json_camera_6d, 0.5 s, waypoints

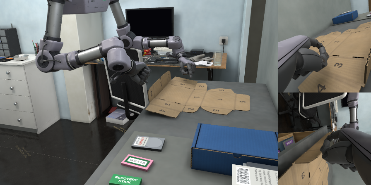R 43 -33 1103, 70 65 29, 0 -41 91, 0, tips 33 78 95, 26 110 121, 5 40 64, -11 37 58, -27 36 55. L 263 -80 1399, -8 99 -12, -48 7 88, 0, tips 33 -78 94, 26 -110 121, 5 -40 64, -11 -38 59, -27 -36 54. Base. Camera 1297, -5 -94 -34
{"right": {"position": [0.043, -0.033, 1.103], "rotation": [-0.710, 0.641, 0.292, 0.003, -0.412, 0.911], "gripper": 0.000, "thumb": [0.033, 0.078, 0.095], "index": [0.026, 0.110, 0.121], "middle": [0.005, 0.040, 0.064], "ring": [-0.011, 0.037, 0.058], "little": [-0.027, 0.036, 0.055]}, "left": {"position": [0.263, -0.080, 1.399], "rotation": [-0.874, -0.127, -0.469, -0.479, 0.066, 0.875], "gripper": 0.000, "thumb": [0.033, -0.078, 0.094], "index": [0.026, -0.110, 0.121], "middle": [0.005, -0.040, 0.064], "ring": [-0.011, -0.038, 0.059], "little": [-0.027, -0.036, 0.054]}, "base": [0.000, 0.000, 0.000]}

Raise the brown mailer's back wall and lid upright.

{"right": {"position": [0.043, -0.033, 1.103], "rotation": [-0.710, 0.641, 0.293, 0.003, -0.412, 0.911], "gripper": 0.096, "thumb": [0.015, -0.010, 0.123], "index": [0.026, 0.105, 0.124], "middle": [0.005, 0.104, 0.125], "ring": [-0.015, 0.099, 0.123], "little": [-0.040, 0.100, 0.105]}, "left": {"position": [0.263, -0.080, 1.399], "rotation": [-0.874, -0.127, -0.469, -0.479, 0.066, 0.875], "gripper": 0.000, "thumb": [0.033, -0.078, 0.095], "index": [0.027, -0.110, 0.121], "middle": [0.005, -0.040, 0.064], "ring": [-0.011, -0.038, 0.059], "little": [-0.027, -0.036, 0.054]}, "base": [0.000, 0.000, 0.000]}
